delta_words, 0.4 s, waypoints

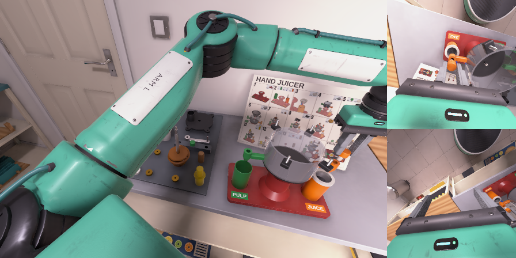R 493 185 -66, 0 100 0, -81 0 59, 110. L 397 337 314, 0 100 0, -98 0 18, 23. Base. Head 36 40. Camera 566, 0 64 77, 100 0 0

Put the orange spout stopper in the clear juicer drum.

R right 0 L down 4 close 9 B500500500 E500500
